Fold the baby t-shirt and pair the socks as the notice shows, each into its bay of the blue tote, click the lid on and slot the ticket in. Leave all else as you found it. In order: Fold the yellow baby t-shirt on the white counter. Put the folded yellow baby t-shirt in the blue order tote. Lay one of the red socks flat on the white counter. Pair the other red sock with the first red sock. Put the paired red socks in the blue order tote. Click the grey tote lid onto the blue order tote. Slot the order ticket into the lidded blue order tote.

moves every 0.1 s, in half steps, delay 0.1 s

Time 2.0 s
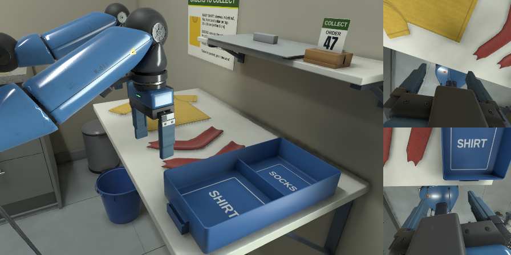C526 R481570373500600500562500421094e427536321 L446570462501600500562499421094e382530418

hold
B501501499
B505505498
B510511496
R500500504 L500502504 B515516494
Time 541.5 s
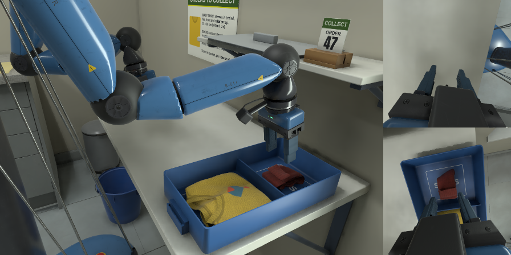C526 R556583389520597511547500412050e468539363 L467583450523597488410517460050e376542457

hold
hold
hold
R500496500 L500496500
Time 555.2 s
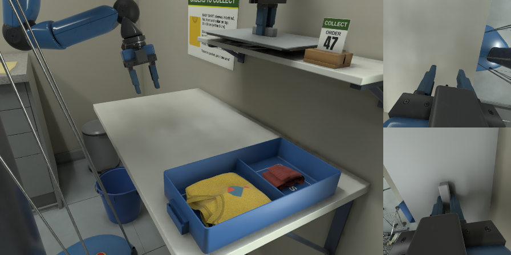C526 R554522456500600500589499546018e494478406 L468564450523597488410517460050e375523457

B499500500
B490498500
B476495500
R491494495502498498500 L494496497500500500500 B465493500
R485486492 B464493500
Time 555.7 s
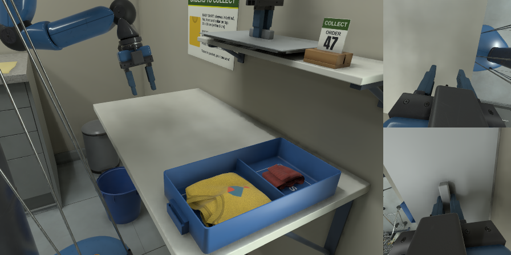C526 R550523454500600500589500546018e490478403 L463565448522597488410516460050e371523455

L487494491 B472494500
hold
R513508507
hold
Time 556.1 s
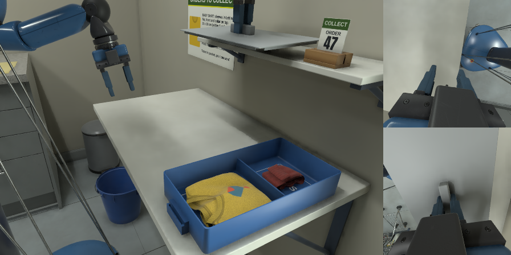C526 R536519447503600502589497546018e479479397 L450563441524596489410518461050e361523449

hold
hold
hold
hold
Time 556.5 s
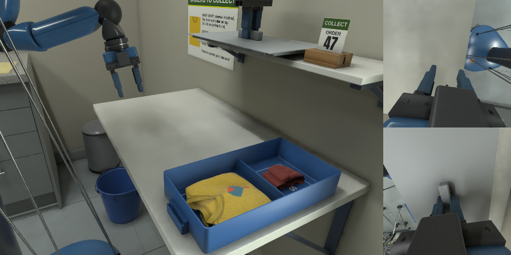C526 R542523450500600500589500546018e480479398 L455564444522597487410516460050e362523450

hold
hold
hold
R498504500502500498500 B500500500
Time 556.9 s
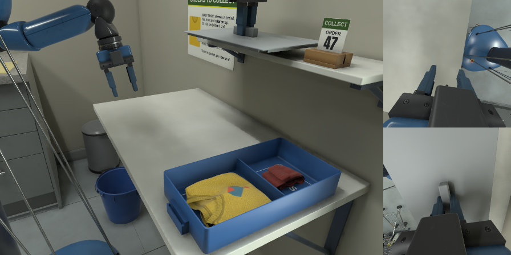C526 R539521448501600501589498546018e479479398 L452563442523597488410517460050e361523449

R479498492503500494500
R466496484505500489500
R464494482505500489500
R468498484505500491500
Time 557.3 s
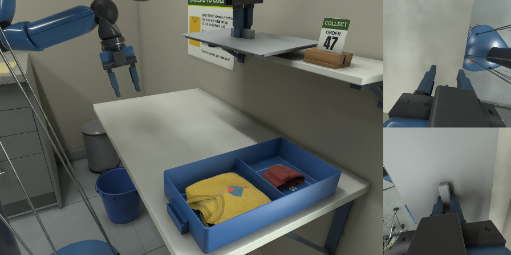C526 R536522447507600504588492546018e475487395 L453564443523597488410516460050e361523449

R472500487505500491500
R474504487503500492500
R474506487503500494500
R468504482503502494500
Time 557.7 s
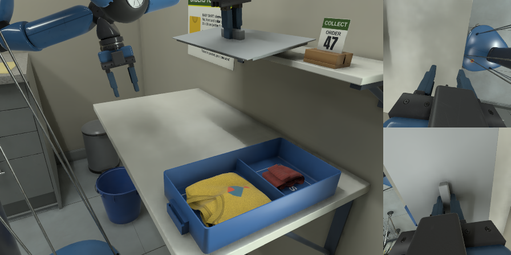C526 R529522444514599507588485546018e468497391 L453564443523597488410516460050e361523449

R461504478505502491500
R457506475505500491500
R457510473503498494500
R461514474503500494500
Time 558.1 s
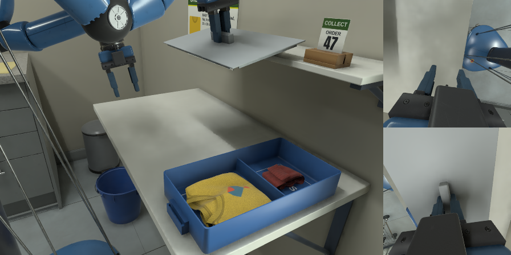C526 R521524439520597511587478545018e460506386 L453564442523597488410516460050e361523449

R467518476503500494500
R473520479503500494500
R480520482
R486524483500502500500
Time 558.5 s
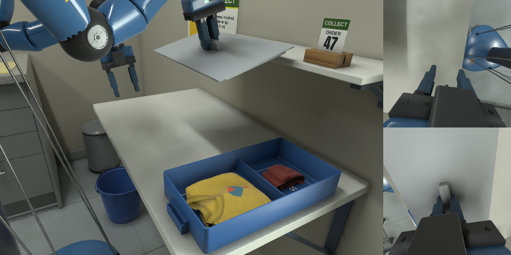C526 R514528434524596513585472544018e452513379 L453564443523597488410516460050e361523449

R492530483496502504500
R498536480497502508500
R501542478497504508500
R503548475497504508500
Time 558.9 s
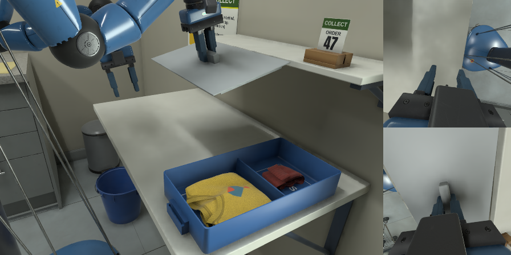C526 R513536430521597511587477543018e449516376 L453564442523597488410516460050e361523449

R505550473497502508500
R507548471497502508500
R509546471495504507500
R511544473495504507500
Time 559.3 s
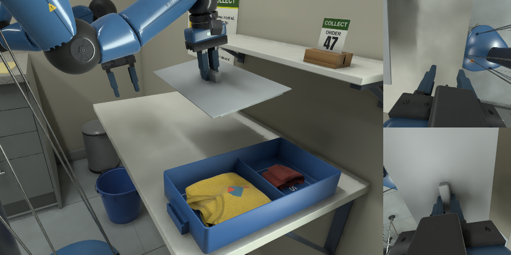C526 R514547424514599508589484542018e448518372 L453564442523597488410516460050e361523449

R511540473497504508500
R513536470499512508500
R517532470498520504500
R518530468498522504500
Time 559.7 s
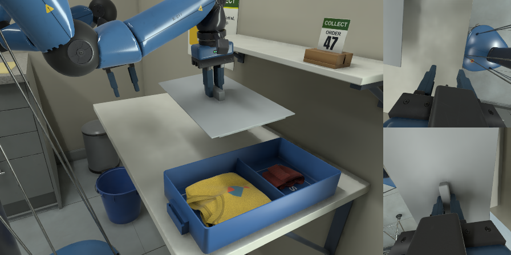C526 R517557418509599505593490535018e449518369 L453564443523597488410516460050e361523449

R518528468498522504500
R520526465499524506500
R522524463499524506500
R522524465498524504500
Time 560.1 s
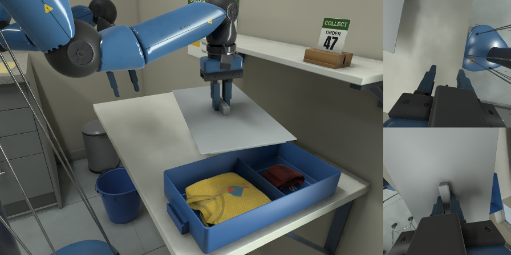C526 R521563410505600503598494518018e451518367 L453564442523597488410516460050e361523449

R520522465498524504500
R518518468498522504500
R519516470498522504500
R517514470498526504500
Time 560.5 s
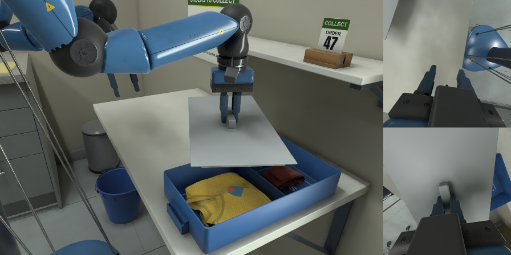C526 R526569403502600501600498500018e454517365 L453564442523597488410516460050e361523449

R517512472500526502500
R515512474500526500500
R515510474500526500500
R515510474500528500500
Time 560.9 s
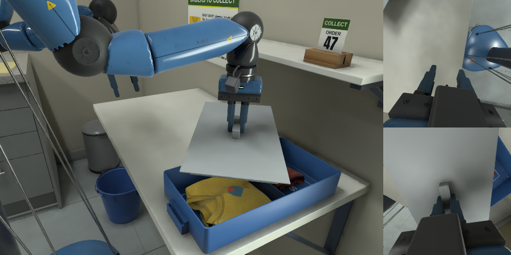C526 R530572397501600501598500480018e456516364 L453564442523597488410516460050e361523449

R513510474500528500500
R513508476500526500500
R514506478500526500500
R514506478498526502500
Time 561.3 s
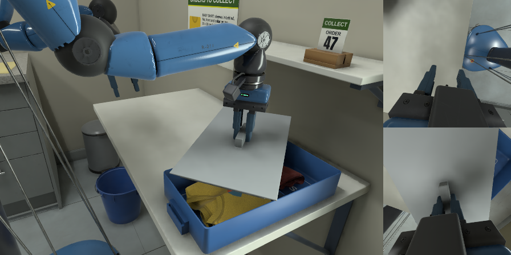C526 R533574391500600501592500460018e458516362 L453564442523597488410516460050e361523449

R514504478498526502500
R512502481500526500500
R510502483500524500500
R507500487500516500500
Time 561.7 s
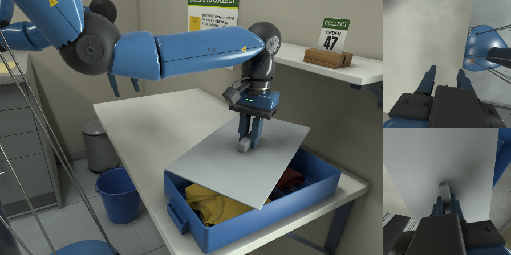C526 R536576387499600500582501442018e460515361 L453564442523597488410516460050e361523449

hold
hold
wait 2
R501498494500508500500
R503500488500516500500
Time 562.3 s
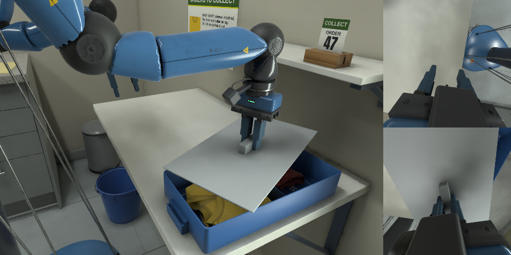C526 R536576386499600500579501438018e461515360 L453564442523597488410516460050e361523449

R504500485500520500500
R504500485500520500500
R504502485500520500500
R503504488500520498500
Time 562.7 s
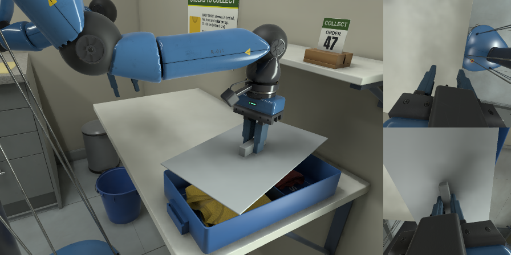C526 R537576383499600500569501428018e461515359 L453564442523597488410516460050e361523449

R503504490500520498500
R501504492500518500500
R501504494500518500500
R502504496500518500500
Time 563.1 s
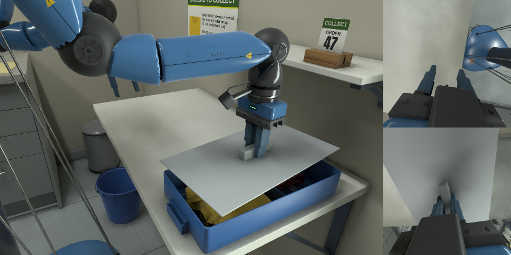C526 R538578380500600500558500418018e461515358 L453564442523597488410516460050e361523449

R502506498500512500500
R500506498500506500500
R500508498500504500500
R500510498
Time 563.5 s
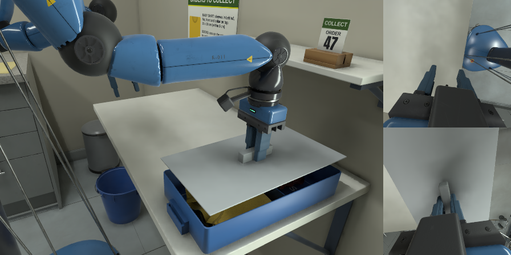C526 R538580380500600500549500413018e461515358 L453564442523597488410516460050e361523449

R500512500500502500500
R500512500500504500500
R500506500
hold
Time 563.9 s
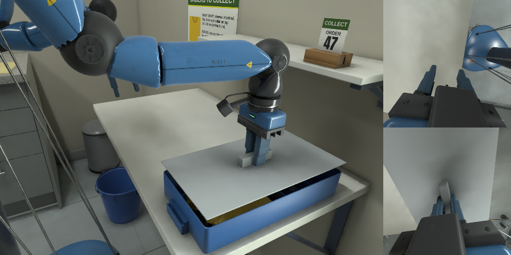C526 R538583380500600500547500412018e462515358 L453564442523597488410516460050e361523449

hold
hold
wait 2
R500502500
R500506500
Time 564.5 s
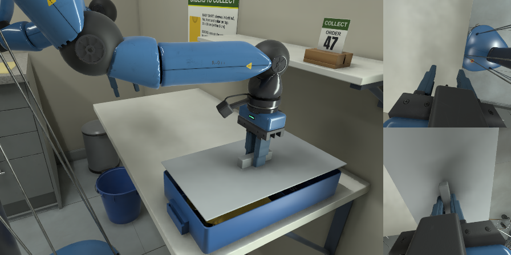C526 R538583379500600500547500412018e462515358 L453564442523597488410516460050e361523449

R500506500498500500500
R500504502
R500504502
R500506500
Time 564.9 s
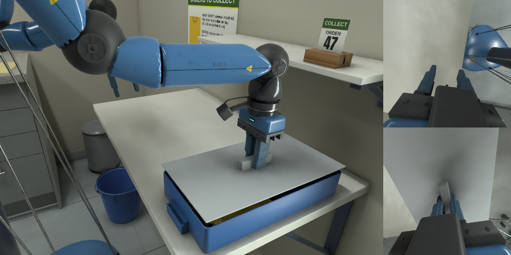C526 R538585380500600499547500412018e462514359 L453564442523597488410516460050e361523449

R498506498
R498504498
R498506500
R500506500
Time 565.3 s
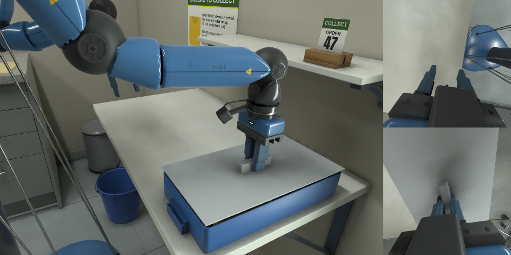C526 R538587379500600499547500412018e462514359 L453564442523597488410516460050e361523449

R500504500
R500504500
R500504502
R500506500
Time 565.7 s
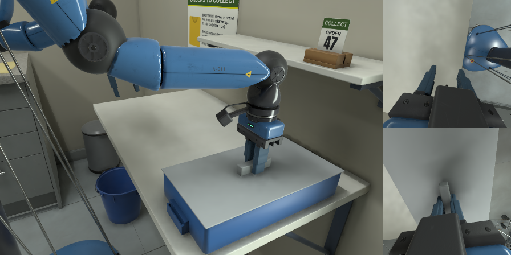C526 R538588379500600500547500412018e463514359 L453564442523597488410516460050e361523449

R500508500
R500510500
R500500502500500500500
hold
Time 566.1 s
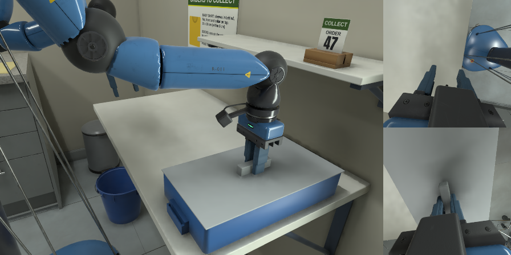C526 R538588379500600500547500412018e463514359 L453564442523597488410517460050e361523449

hold
hold
hold
hold
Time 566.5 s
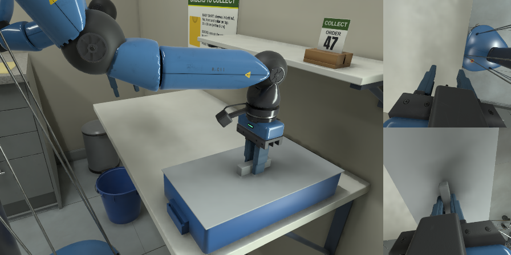C526 R538588379500600500547500412018e463514358 L453564442523597488410516460050e361523449

R500502502
R500508502
R500514502
R500518502
R500520502
R500524502
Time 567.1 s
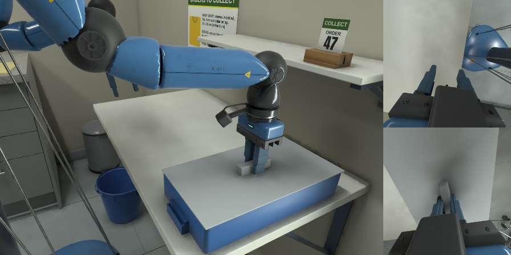C526 R538588379500600500547500412018e463513359 L452564442523597488410517460050e361523449

hold
R500524502
hold
hold
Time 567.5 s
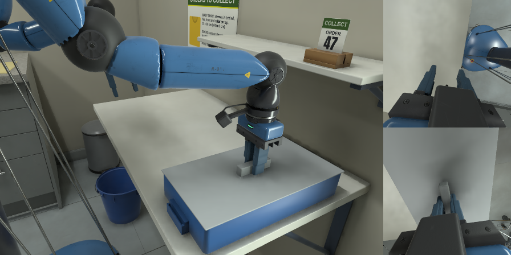C526 R538588379500600500547500412018e464513359 L452564442523597488410517460050e361523449

hold
R500526502
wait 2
R500524502
hold
R500526502
hold
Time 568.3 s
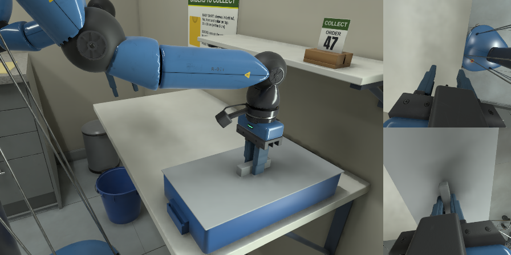C526 R538588379501600500547500412018e464514359 L452564442523597488410517460050e361523449

hold
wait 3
R500522502
R500520502
R500518502
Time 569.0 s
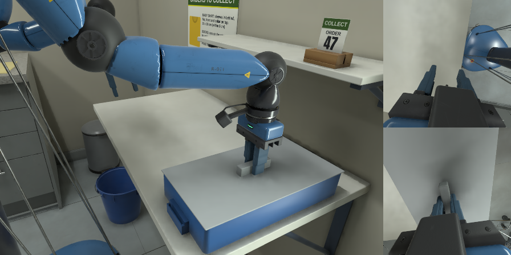C526 R538588379501600500547500412018e464514359 L452564442523597488410517460050e361523449

R500516502
R500514502
R500512502
R500510502
R500508502
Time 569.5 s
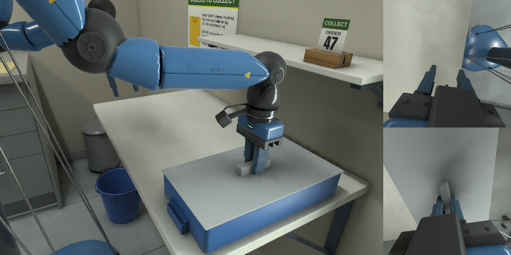C526 R538588379501600500547500412018e463514359 L452564442523597488410517460050e361523449

hold
R500506502
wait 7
R500504502
R500502502
R500500502
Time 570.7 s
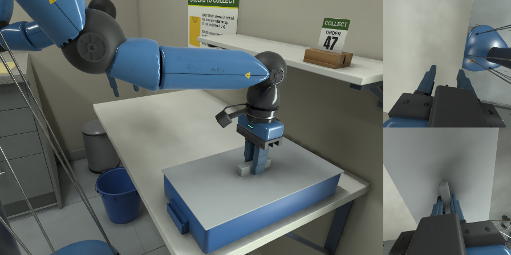C526 R538588379500600500547500412018e463514359 L453564442523597488410517460050e361523449

R500498502
R500496502
R500494502
hold
hold
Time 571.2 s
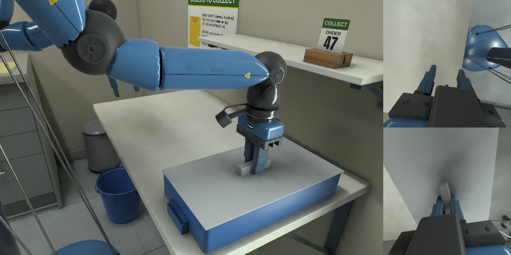C526 R538588379500600500547500412018e462514358 L453564442523597488410516460050e361523449

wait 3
R500498500498500500514
R500500500498500500526
hold
R500502500
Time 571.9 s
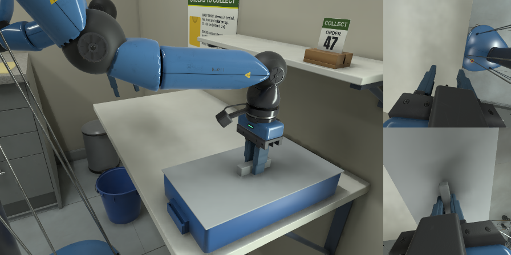C526 R538588380500600500547500412018e463514359 L453564442523597488410516460050e361523449

hold
hold
hold
hold
hold
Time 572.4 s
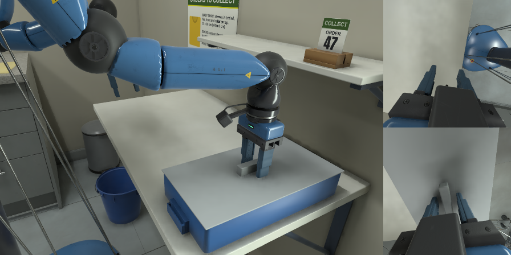C526 R539589380500600499547499412043e463514359 L453564443523597488410516460050e361523449

R498498500
R500492500
R500486500502498500500
R500478500
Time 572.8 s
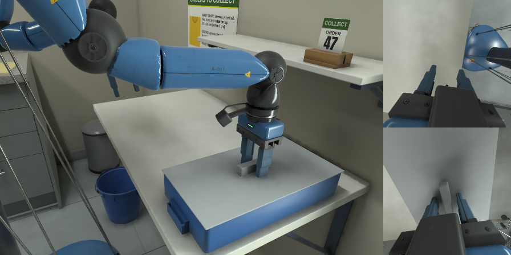C526 R539588380500600499547499412044e463514359 L453564442523597488410516460050e361523449

R502470500500498498500
R502462500500496498500
R502462502
R500476500
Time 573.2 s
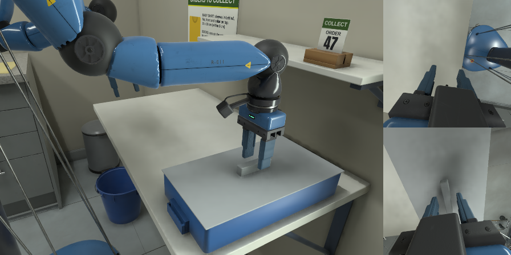C526 R539582380501600500549499413044e461515358 L453564442523597488410516460050e361523449

R500492500
hold
hold
R502482500502488498500
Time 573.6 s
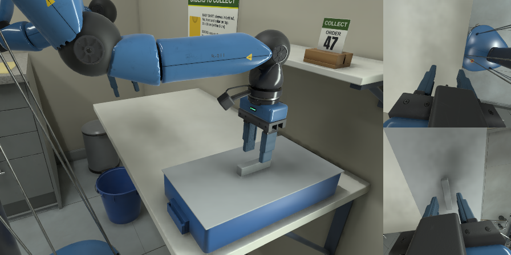C526 R539579380501600500549499413044e461515358 L453564442523597488410516460050e361523449

R504466502501478494497
R504460502501476494500
R504460502501476494500
R506460503501474494500
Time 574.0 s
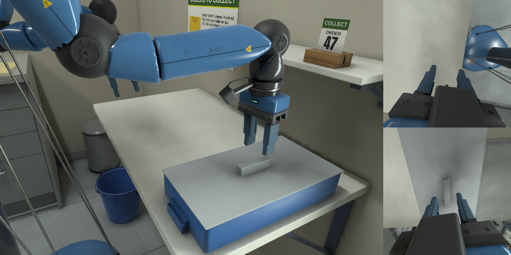C526 R540573380505600501560498420044e460516358 L453564442523597488410516460050e361523449

R506460503501474494496
R508460503501476494500
R508460503501476492500
R508458503499476492500
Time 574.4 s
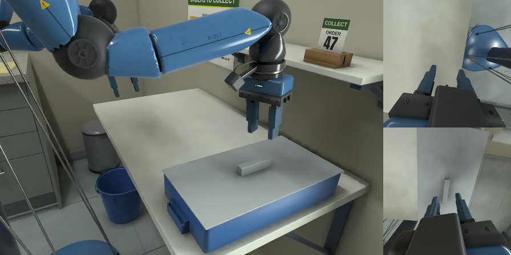C526 R541564381509600504574496433039e459516357 L453564442523597488410516460050e361523449

R508458503499476494500
R511458505501474494500
R511458505501474494497
R511456505501476494500
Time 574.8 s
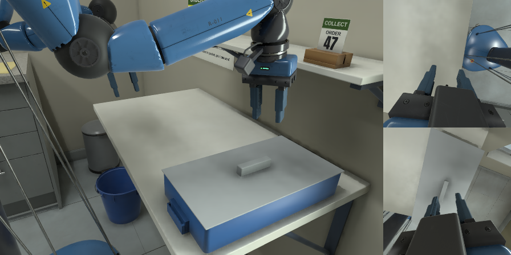C526 R543555381514599506585491448039e460516358 L453564442523597488410516460050e361523449

R511456505501476494496
R511458505499476492500
R513456505497476490500
R513454505497476490500
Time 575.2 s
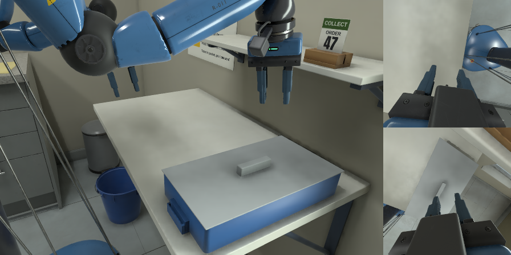C526 R546545382518598509593487465035e462514358 L453564442523597488410516460050e361523449

R515452506499474490500
R515452506499474488500
R517450506497476488497
R517452508497476490500
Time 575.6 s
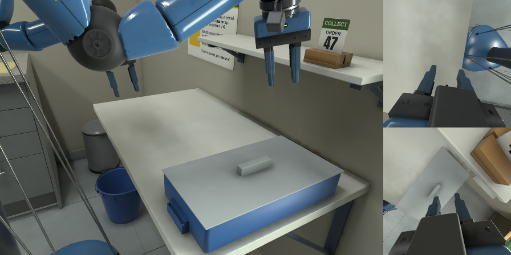C526 R549535384524596512596478484035e465513358 L453564442523597488410516460050e361523449

R517452508497476490500
R519454508497476488500
R519456508499476488500
R519458510499476490500
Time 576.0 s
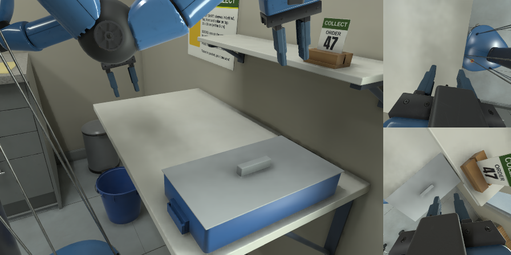C526 R553525385529595514595470503032e469510360 L453564442523597488410516460050e361523449

R519460508497476490497
R519462510495480493500
R521462510495484494500
R521462512496486496500
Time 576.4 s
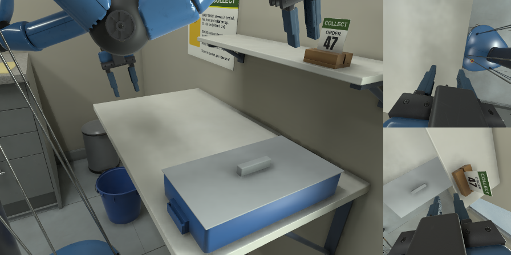C526 R557516387533593517591464520029e474506361 L453564442523597488410516460050e361523449

R523464511496486496500
R523466511496486496500
R523470511498488496500
R521476512498488496500
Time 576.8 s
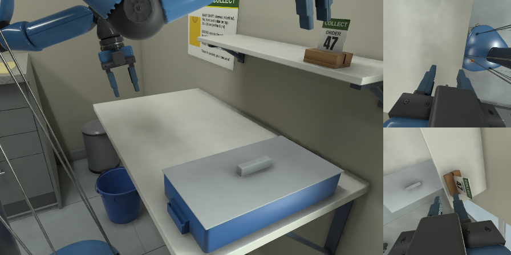C526 R562508390534593518587463531029e480500363 L453564442523597488410516460050e361523449

R521484512496486496500
R521488512494490503500
R521494510493494509497
R521496510491496511500
